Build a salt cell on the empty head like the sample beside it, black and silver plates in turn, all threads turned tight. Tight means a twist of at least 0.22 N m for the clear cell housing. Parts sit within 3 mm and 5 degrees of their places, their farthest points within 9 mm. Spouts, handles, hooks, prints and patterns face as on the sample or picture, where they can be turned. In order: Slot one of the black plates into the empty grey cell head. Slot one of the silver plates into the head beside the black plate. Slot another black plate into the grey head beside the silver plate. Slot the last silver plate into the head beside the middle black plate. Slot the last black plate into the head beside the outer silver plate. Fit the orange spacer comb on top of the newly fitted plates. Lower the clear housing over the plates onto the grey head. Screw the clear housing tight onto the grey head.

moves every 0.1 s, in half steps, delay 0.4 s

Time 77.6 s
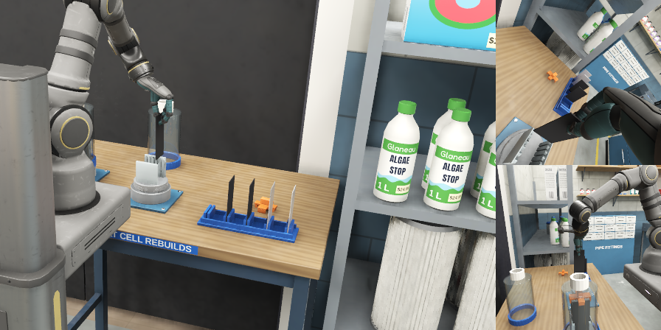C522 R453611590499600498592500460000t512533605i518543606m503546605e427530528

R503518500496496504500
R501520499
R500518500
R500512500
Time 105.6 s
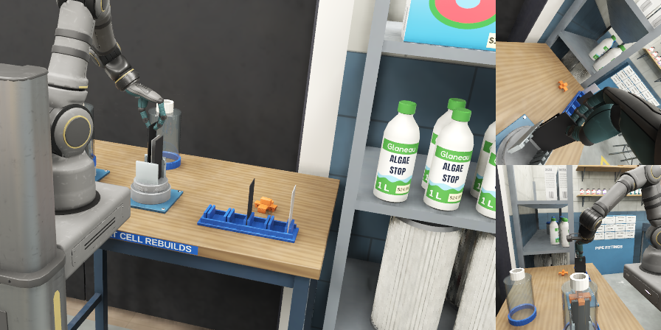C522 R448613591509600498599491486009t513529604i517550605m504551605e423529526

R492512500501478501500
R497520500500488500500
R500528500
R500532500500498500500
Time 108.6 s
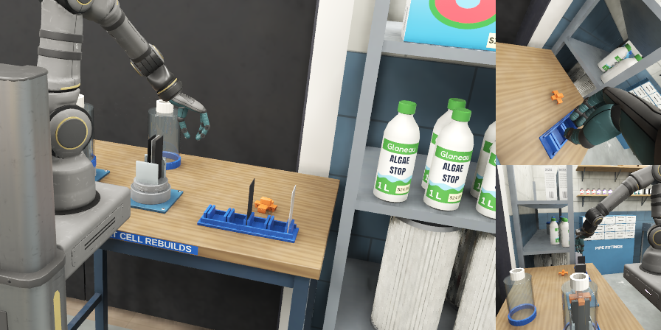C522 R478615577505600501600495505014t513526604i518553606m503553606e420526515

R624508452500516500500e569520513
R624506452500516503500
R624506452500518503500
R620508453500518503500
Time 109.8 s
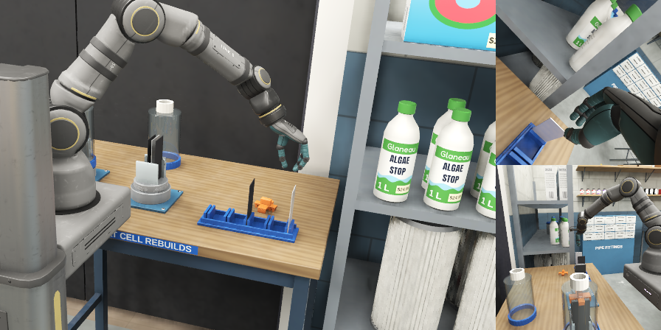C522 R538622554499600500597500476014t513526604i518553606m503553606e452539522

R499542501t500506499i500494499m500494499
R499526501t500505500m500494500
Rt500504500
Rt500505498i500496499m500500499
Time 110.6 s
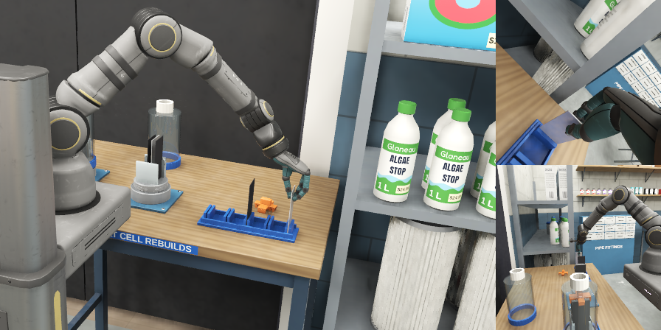C522 R540640553500600500597500476000t513531605i518543606m503543606e459546526

R499466501
R497436503
R496412504
R485392511
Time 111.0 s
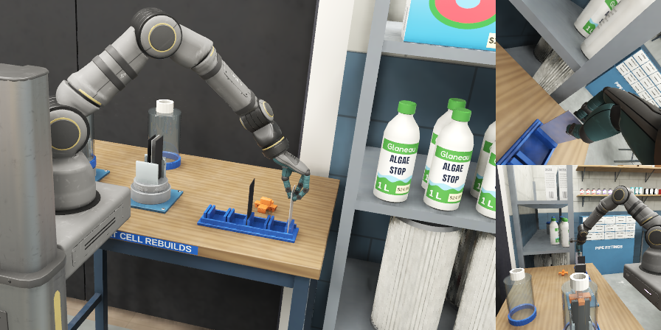C522 R540640553500600500597500476000t513533604i517543606m503544605e459546526

R471382521499500499500
R455382533
R438390545
R422414557499500499500
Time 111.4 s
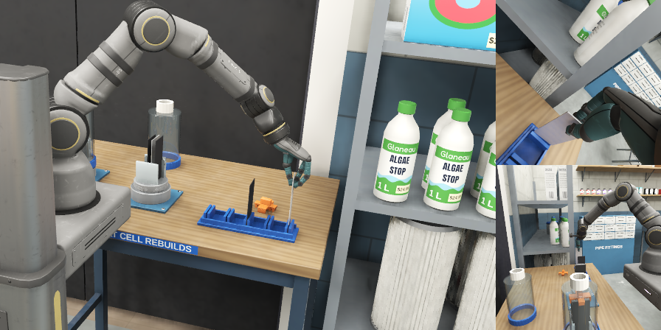C522 R540629553500600500597500476000t512532605i517542605m504543605e456542524

R408438568
R398468575
R392490577499500499500
R389504577
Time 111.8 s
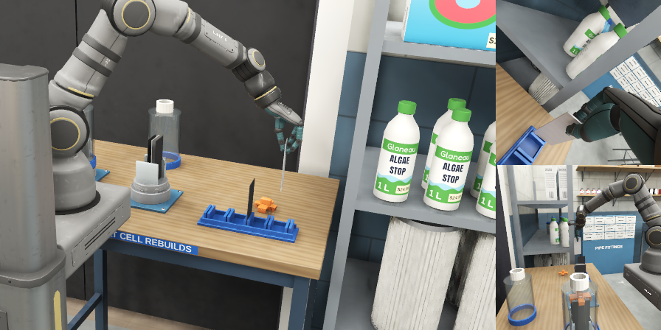C522 R532609559501600500597499476000t512532605i517541605m504543605e446535521

R389506580500500497500
R389506580e481498512
R390506579
R389506577500500500500t502511496i500496498
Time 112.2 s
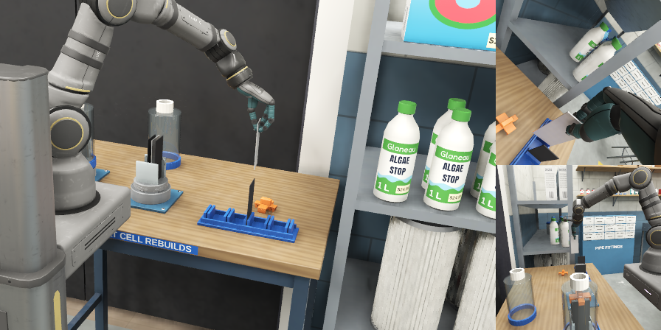C522 R514604571503600499597497476000t512532605i517541605m504544605e437531522

R389506577
R387506578499500499500
R390506579
R392506574499500499500
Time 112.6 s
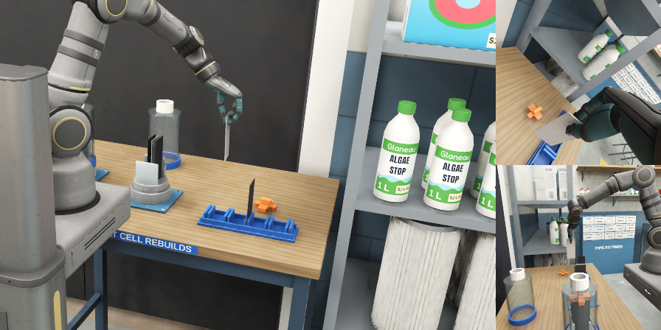C522 R495605585504600499597496476000t512532605i517541605m504544605e433530524

R396506568
R398506555
R399504544501500499500
R400504529
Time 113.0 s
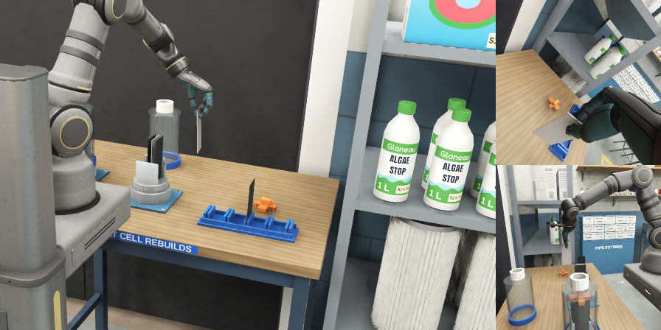C522 R473606600505600499597495476000t512532605i518541605m504544605e431533532

R406504516500500497500e485508519
R426506487
R451508455t503511496i500498499m500497498
R478510431
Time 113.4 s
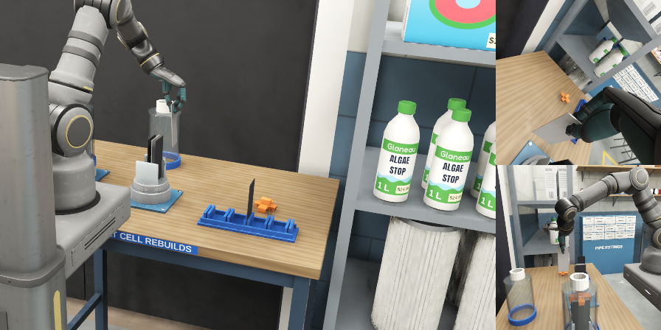C522 R458607608506600499597494476000t512532605i518541605m504544605e429535537

R491510422
R499508431
R503506443
R503502465
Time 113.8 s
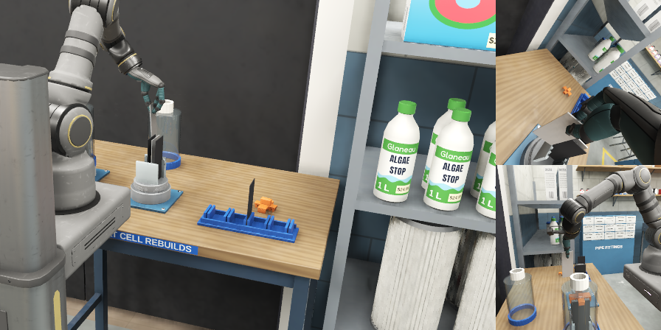C522 R446608605507600499597493477000t513532605i518541605m504543605e426534538

hold
R502500496
hold
hold
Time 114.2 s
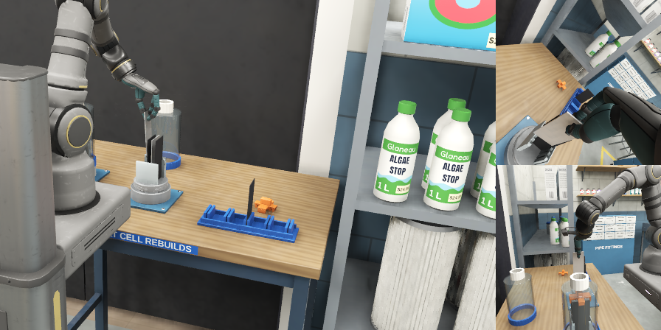C522 R445610593507600499597493477000t513532605i518541605m504543605e422530528

R503500500500504503500
R504502499501508504500
R507504496502514509500
R509508495504516510500
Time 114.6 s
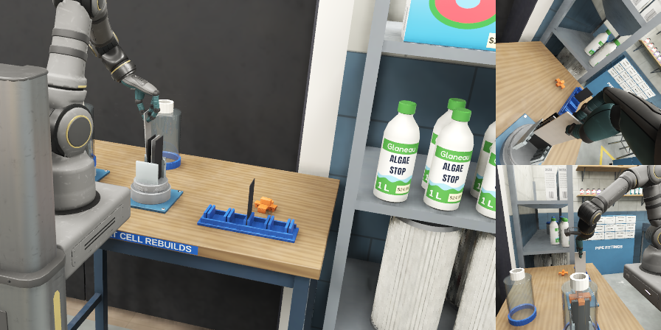C522 R445610592507600499597493476000t513532605i518541605m504543605e422529526

R509512495504514510500
R506514497
R504518499
R501518499
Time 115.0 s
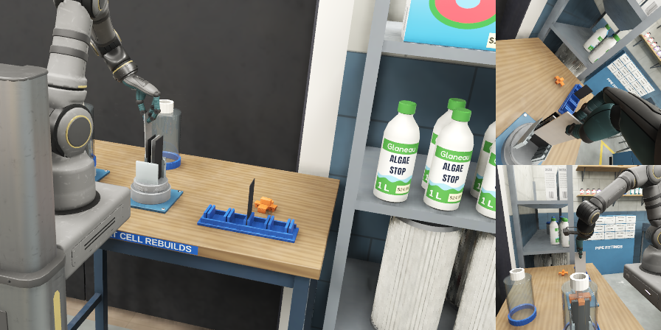C522 R446610591504600499596496471000t513532605i518541605m504543605e422529527

hold
R500506500
hold
hold
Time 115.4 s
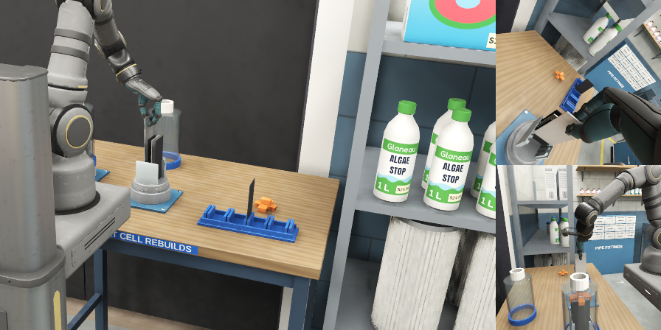C522 R446613591500600500594500467000t513532605i518541605m504543605e423530527

R501516501t504519493i499493497m500495498
R501528501t505528487i498487494m500492496
R500538500t506531483i498484492m500490495
R500538500
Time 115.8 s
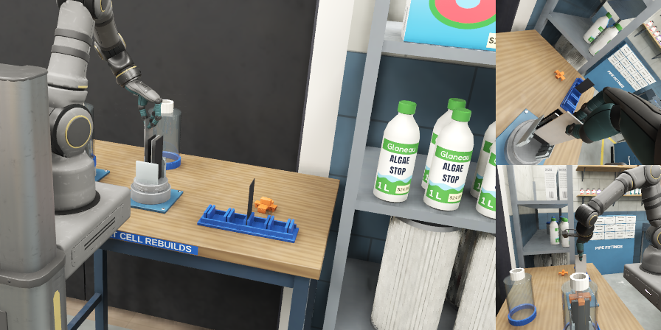C522 R446614591500600501594500467000t513532605i518541605m504543605e423530528

R500528500i498483491
Rm503491495
hold
hold
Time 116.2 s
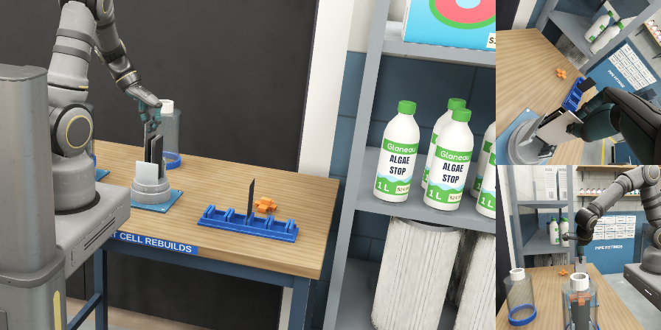C522 R446618591500600501594500467000t513534604i517542605m502543605e424530529

Rt505529484i498482491m500489494
R501506501t504522489i498486494m499491495
R501504501t501508497i499495498m499497498
R501500501t500499500i499500500m500501500
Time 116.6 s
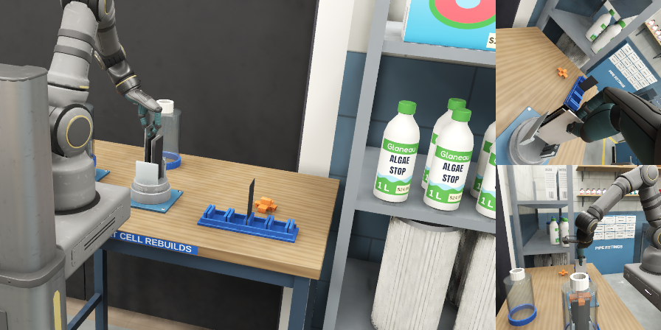C522 R446620591500600501594500467000t513534604i518542605m505544605e425531531

R500498500t500499500i499503501
R501494499t500500499i500504500m501503500
R501488499500494500500t500499499i500503499m501503500
R501478499499488499500t500496499i500507499m500506500
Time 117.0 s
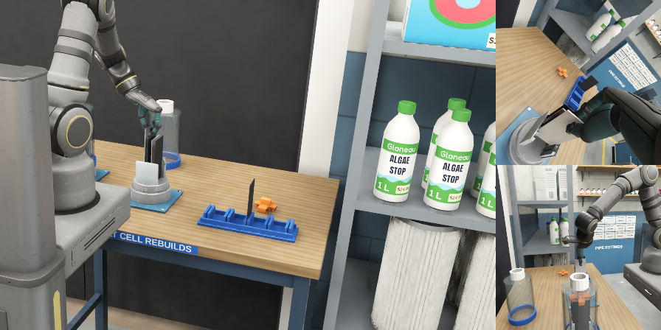C522 R446620591500600501594500467000t513533604i518542605m505544605e425531531

R500462500500476497500t500493500i500508499m499506500
R499450501500466494500t500495500i500508500
R494456503499458493500t500498501
R490472501499456493500m499501500
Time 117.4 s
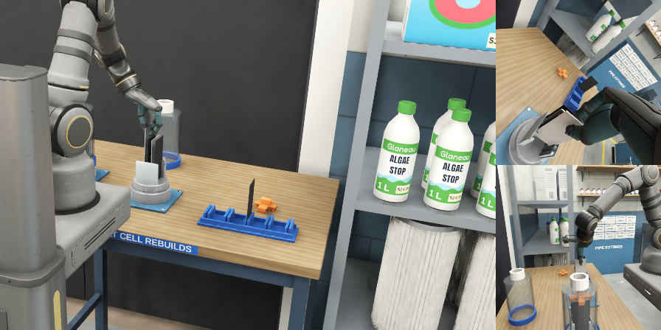C522 R446618591500600500595500469004t513530604i518545605m506548605e424530529

R486488502499454493500
R484496501499454493500
R486498502497458494500
R487502501499466496500
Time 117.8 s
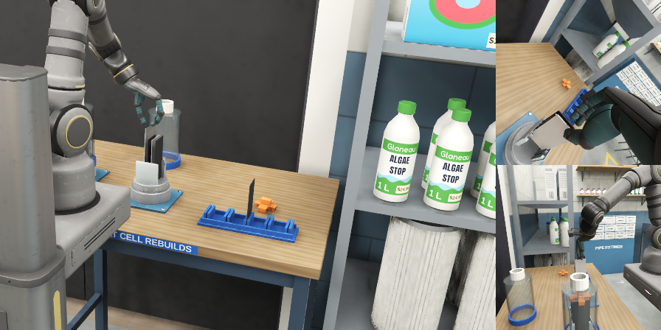C522 R446611591503600501599497488014t513525604i518552605m504552605e421528523

R493512501
R497524500
R500532500500498500500
R501534501
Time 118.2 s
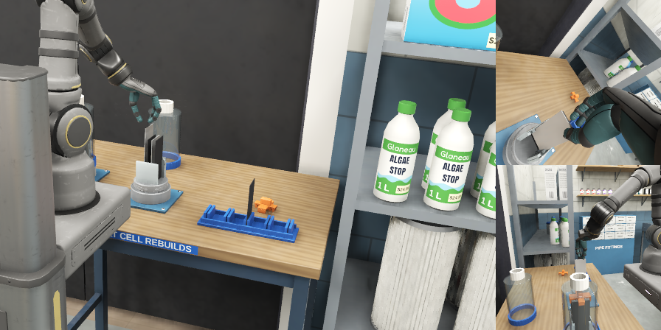C522 R443611591507600501599493514014t513526605i518553605m504552605e417527517

R500536500m500501501
R501540501m500502502
R501538501i500502501
R501536501m500503502
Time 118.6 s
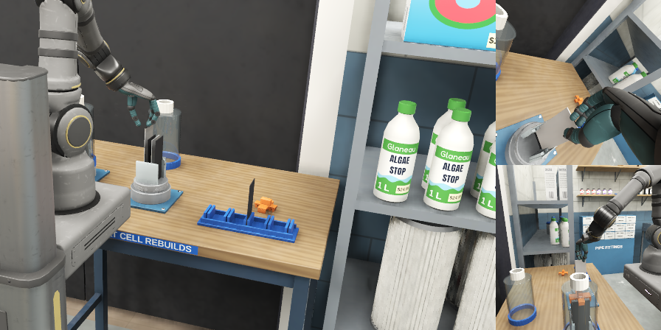C522 R442614591508600502598492520013t513526605i518551605m504551604e416527516

R501526501i500503501
Rm500503503
Rm500504504
Ri501504501
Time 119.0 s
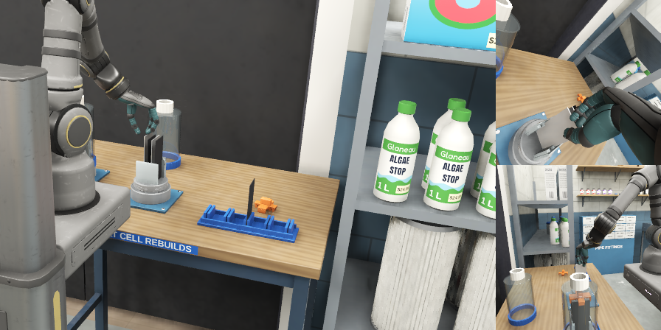C522 R442619591508600502598491520013t513526605i518551605m504551604e418527520

Rm500505504
R501508501i501505501m499506504
R501496501
R507482499m499507504
R529468490500504503500
R556458476500508503500i499499500m500502501
R587470461500514503500i499498499m501497498
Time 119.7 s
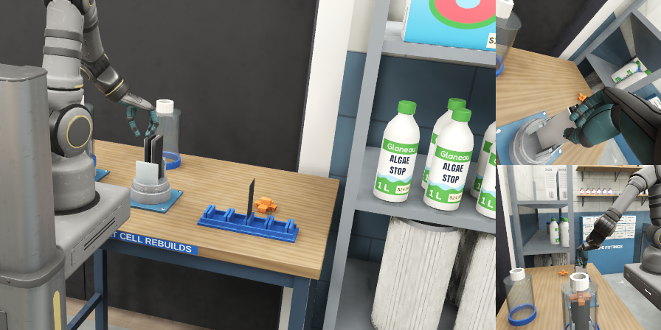C522 R442620591509600502597491520013t513526605i518551605m504551604e419528521

R607488454501520504500i499497499m501496497
R620502450501522504500
R624508449501524504500i500499500
R623508448500524503500
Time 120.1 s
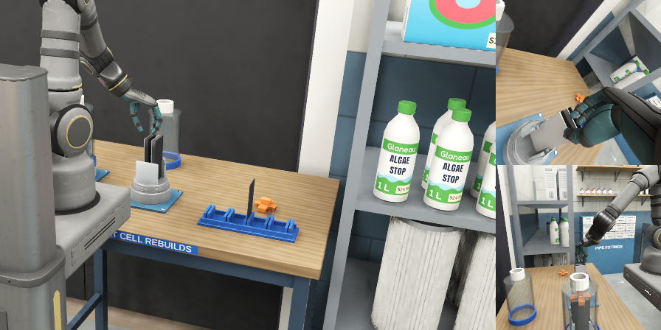C522 R446616590508600501598492519018t513526605i518555606m503557608e417527517

R623508448500524503500
R621508446498522504500
R623508448498522504500
R621508446500522503500
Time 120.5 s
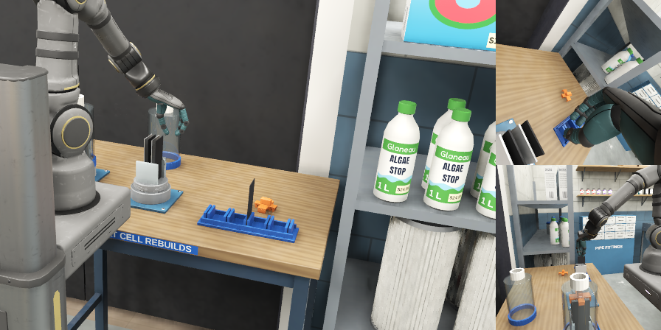C522 R465615581505600501600495507014t513526605i517553605m504553605e417526514

R621510449500524503500
R618512449500522503500
R611518453500522503500e563518518
R591534460
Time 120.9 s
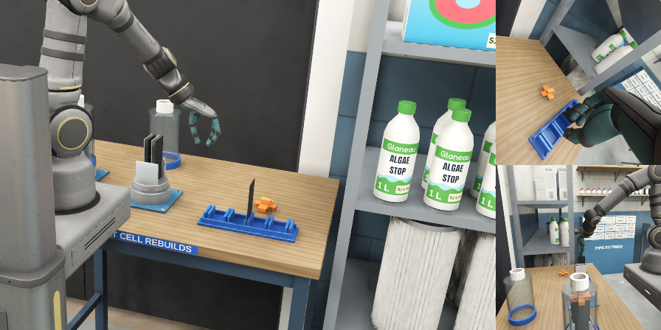C522 R485617572502600500600498493014t513526605i518552605m504553605e423527516

R568552471
R539568483
R519574494t500503500i500497500m500498500
R504570499t500505500i500495500m500495500
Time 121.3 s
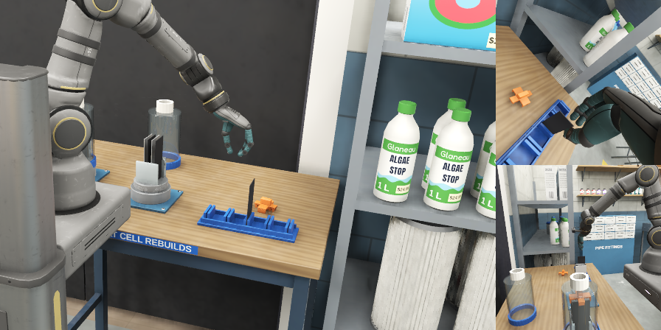C522 R506619563500600500598500480014t513526605i518552605m504553605e432529520

R500562500t500505500
R500550500t500505500i500495500m500495500
R500542500t500505500i500495500m500495500
R500526500t499505500i500495500m500495500
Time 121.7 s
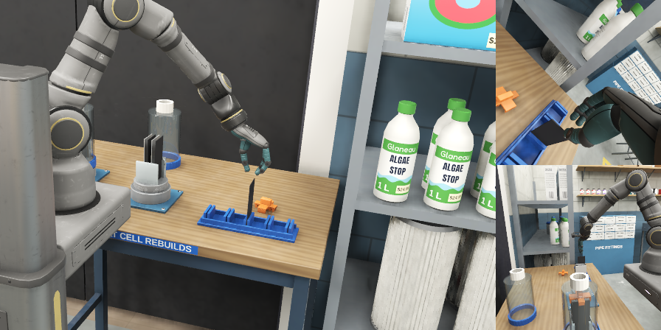C522 R515629559500600500597500477014t513526605i518552605m504553605e441533524

Rt499505500i500495500m500495500
Rt500504499i500498499m500500499
Rt501508497i500496498m500500499
Rt501509496i500495498m500499499
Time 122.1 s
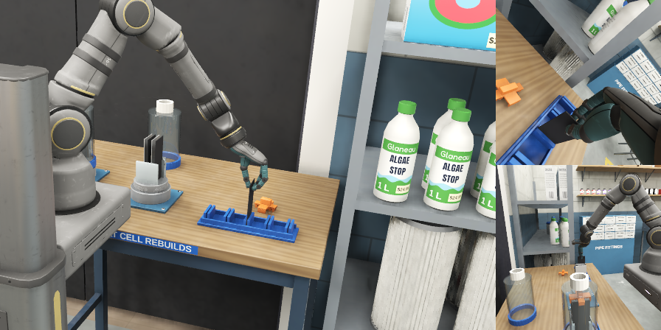C522 R515638559500600500597500477002t513532605i518546606m504547605e445536528

R501498501t501510497i499493498m500496499
R501482501t501509497
R500462503i499492497
R497432503
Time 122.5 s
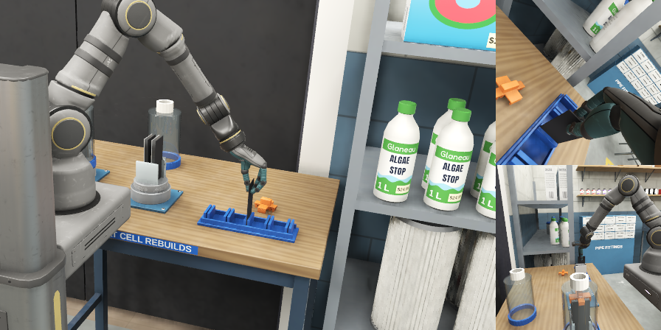C522 R515640559500600500597500477000t513534605i518545606m504545605e446537529

R491412508
R470404530499500499500
R445410553
R420432576499500499500
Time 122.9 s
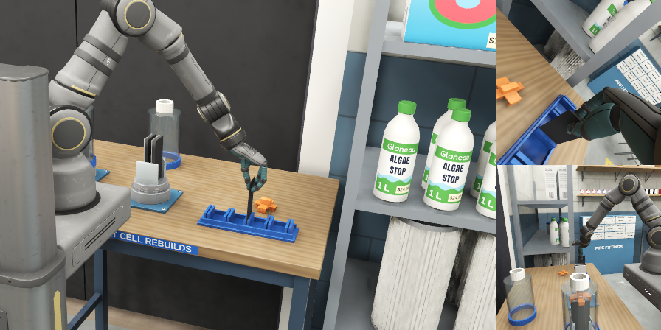C522 R515636559500600500597500477000t513534605i518544606m503545605e443535526

R407452588500500497500
R401466596
R399470597497500497500
R399470597499500499500
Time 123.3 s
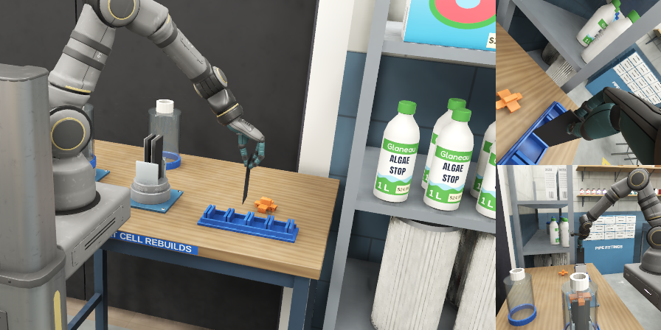C522 R509621565501600500597499477000t513534605i518544606m503545606e435531523

R398472596499500499500
R399470595500500497500e498512534
R399470595
R403474589
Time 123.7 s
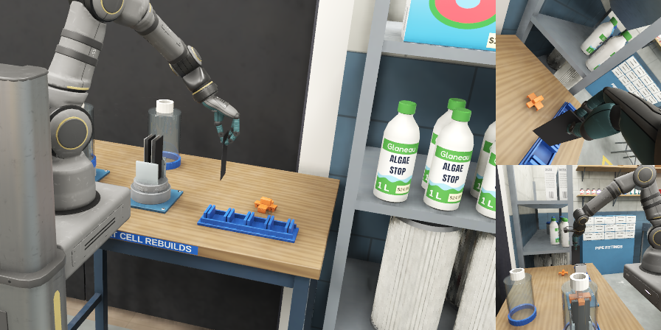C522 R494615579503600500597497477000t513534605i518543606m503545606e431530524

R401478582499500499500
R399486565
R397492551500500497500
R396498535t502510496i499494498
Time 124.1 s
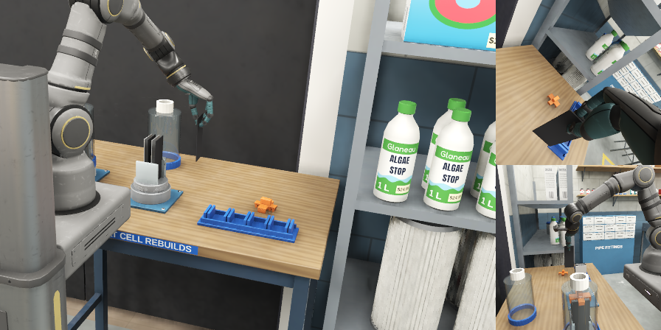C522 R477610595504600499597496477000t513534605i518543606m503545606e430532530

R400504521
R418506491
R444510459
R471508432499500499500
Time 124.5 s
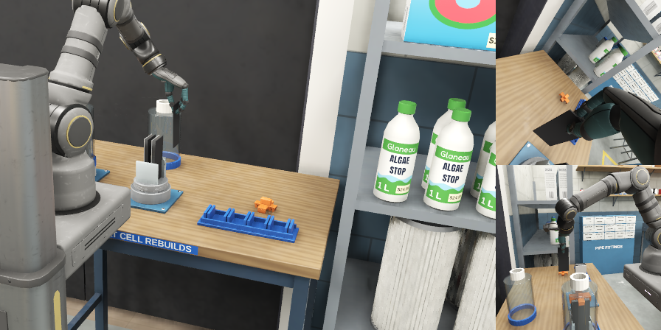C522 R459607607505600498597494477000t513534605i518543606m503545606e428535538

R488508422
R499508428
R503506441
R502504463
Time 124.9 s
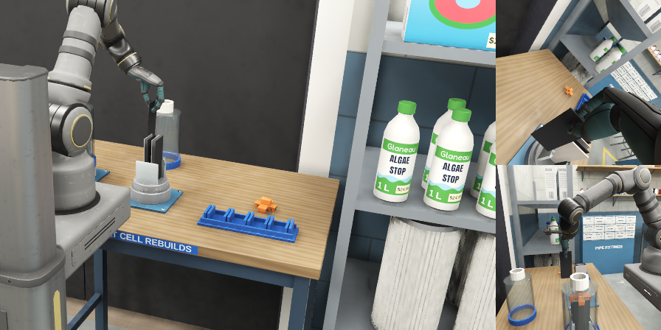C522 R444608607506600499597494477000t513534604i517544606m503545605e424535538

R502502482
hold
hold
hold
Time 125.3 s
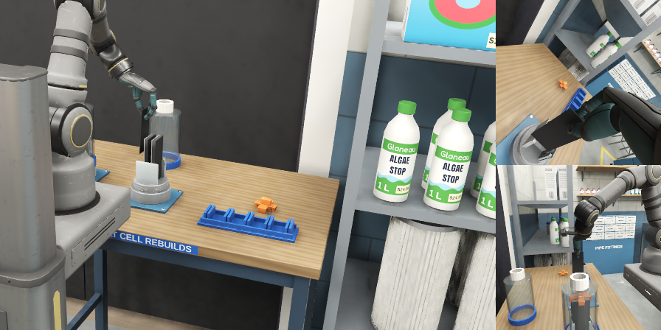C522 R443610595507600499597493477000t513534604i517544606m503544605e421530529

R503502500499498499500
R503506497497496497500
R503512497497494494500
R503518497497494494500
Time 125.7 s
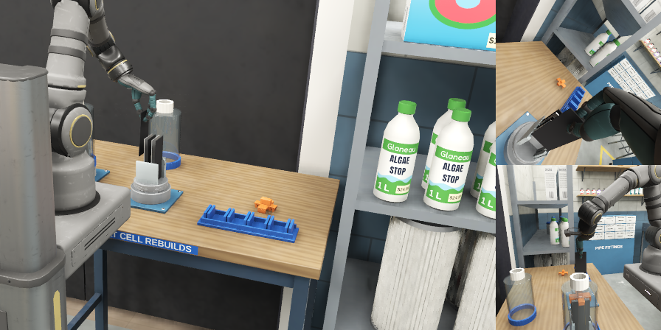C522 R443610592507600498597493477000t513534604i517544606m503544605e420529527

R503520500
R503520500
R501514501
hold
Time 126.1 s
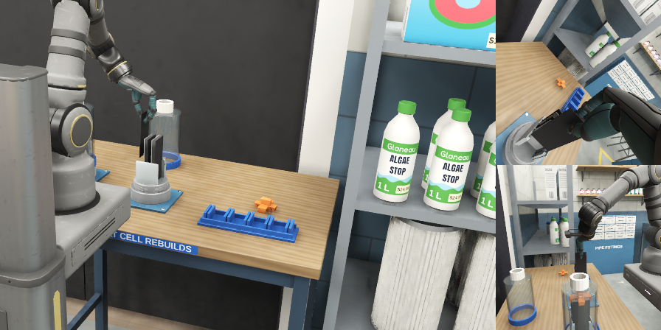C522 R443611592508600497597491479000t513534604i517544606m503544605e420529527

hold
hold
R501514499t502512496i499491496m500496497
R501526499t503520491i499485493m501493496
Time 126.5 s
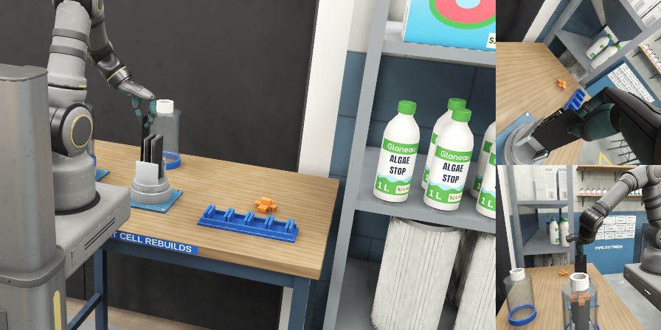C522 R443614592510599497597489480000t513534604i517544606m503544605e421530529

R501536499t504529485i498480489m501490494
R500538500
R501530501
Ri498480489
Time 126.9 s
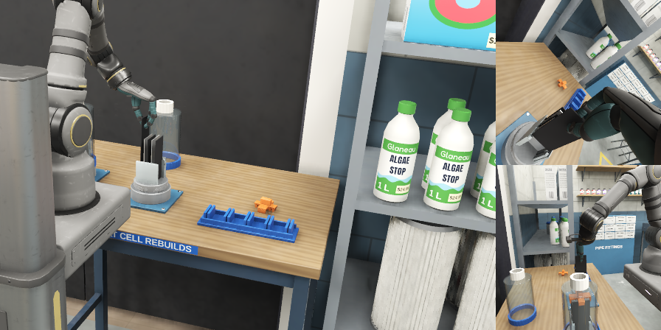C522 R443615592510599497597489480000t513534604i517544606m503544605e421530529

hold
hold
R500504500
Rt503522490i498485493m500493497
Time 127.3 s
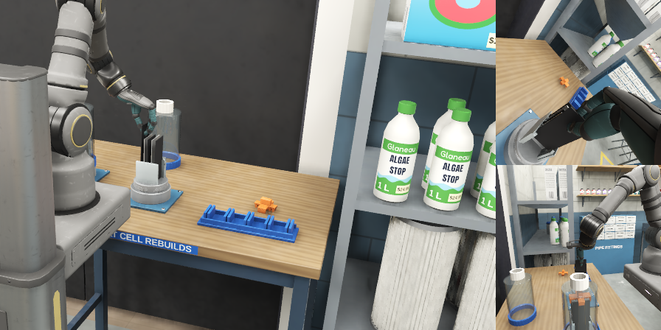C522 R443620592510599497597489480000t514535604i518543605m505544605e422531532

R500502500t501508497i499495498m500497499
R501500501t500499500i500501500m500501500
R501498501i499501500m500501500
R503494500t500498500i500501500m500502500
R503486500500496500500t500498500i500502500m500502500
R503476500500490500500t500495500i500508500m500506500
R500462500501482501500t499493500m499506500
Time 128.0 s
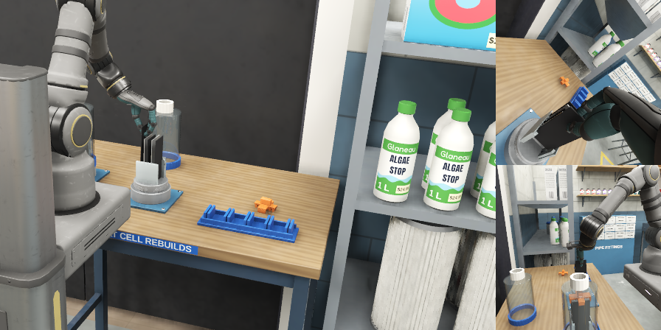C522 R443620592510599497597489480000t514534604i518545606m505545605e422531532

R500452500500474503500t499495500i500505500
R496458498500468503500
R492472500500464503500
R487488498501462501500
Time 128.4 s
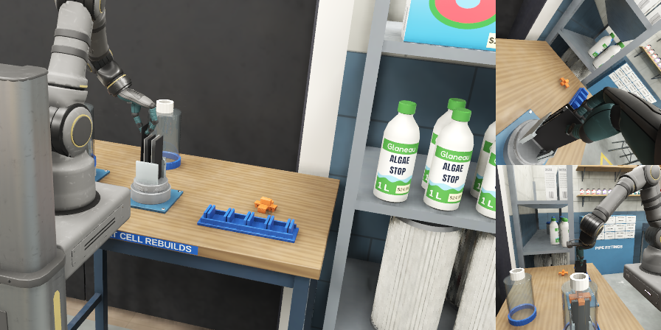C522 R443618592510599497598489482004t514531605i518547606m505548605e421531531

R486496499501464501500
R489502499501470501500
R492508500500478503500
R496516501
